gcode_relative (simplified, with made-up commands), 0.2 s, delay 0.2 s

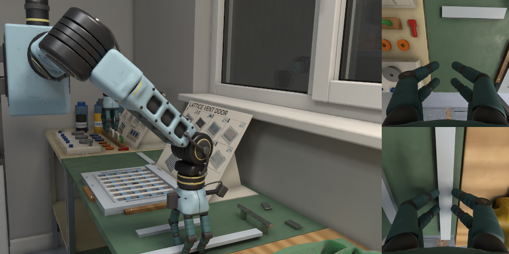R 298 -483 26, 0 0 -100, 0 -100 0, 21, tips 19 -18 130, 19 19 131, -19 19 131, -19 -18 131. L 353 373 137, 0 1 -100, 0 -100 -1, 21, tips 19 19 131, 19 -19 131, -19 -19 131, -19 19 131. Base. Camera -47 -1134 421, 46 87 -18, 89 -46 3

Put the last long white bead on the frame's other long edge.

T1 G91 G1 X12.4 Y20.6 Z25.5 A0.2 B0.0 C6.8 S5.7
T2 G91 G1 X0.0 Y0.0 Z0.0 A0.0 B0.0 C0.0 S21.7
